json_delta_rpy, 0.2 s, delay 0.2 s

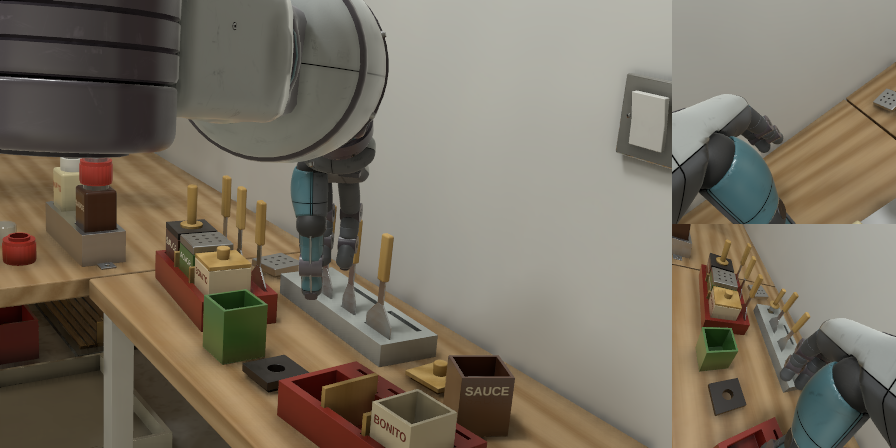R 668 -196 169, 1 1 -100, 60 80 1, 76, tips 21 10 153, 30 106 155, 5 106 155. L 602 501 264, 0 0 -100, -100 0 0, 119, tips 21 14 152, 30 -130 154, 6 -130 154. Base. Camera 221 -1101 516, 43 85 -29, 90 -43 7

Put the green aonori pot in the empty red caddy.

{"right": {"position": {"x": -1.2, "y": 10.4, "z": -2.9}, "rotation": {"roll": 0.1, "pitch": 0.3, "yaw": 8.4}}}
